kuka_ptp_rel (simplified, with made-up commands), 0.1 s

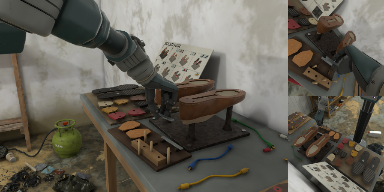R joints 0 90 -28 130 34 -41 55, 419 -295 945, 6 -5 -100, 98 18 6, 9, tips 15 34 124, 24 58 126, 7 58 126, -10 42 58, -21 41 53. Torso joints 765. Base. Camera 51 -860 1226, 46 83 -32, 87 -49 0

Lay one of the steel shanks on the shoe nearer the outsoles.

PTP_REL {A1 0.39, A2 0.13, A3 4.10, A4 -0.75, A5 10.27, A6 0.11, A7 -13.23}
GRIP(0.0)
